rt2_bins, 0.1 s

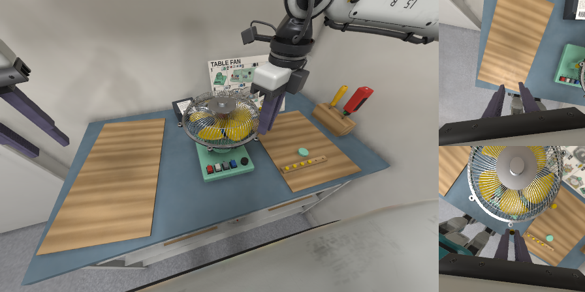R 398 -220 262, 0 -1 -100, 45 -89 1, 13. L 421 261 313, 0 0 -100, 35 -94 0, 39. Base. Head -15 50. Camera 145 -20 534, 62 -17 -76, -27 -96 0

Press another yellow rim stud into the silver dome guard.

0 128 129 128 128 128 130 254 128 128 128 128 128 128 178 128 128 128 128 128
